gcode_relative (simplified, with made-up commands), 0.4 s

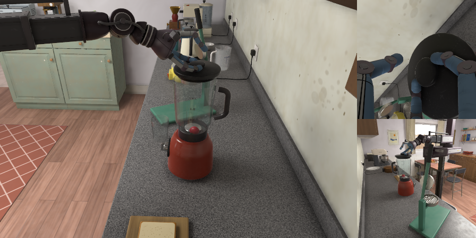R 200 -817 421, 4 -90 -44, -2 44 -90, 52, tips 0 -33 146, 30 17 147, -30 17 147. Camera -603 -652 692, 85 -11 -51, -13 -99 1

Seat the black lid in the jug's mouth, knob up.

G91 G1 X-2.5 Y2.5 Z-0.6 A0.0 B0.0 C-0.3 S37.1
M100 (index) -2.7 -0.2 -1.2
M100 (middle) 2.5 -0.9 -1.0
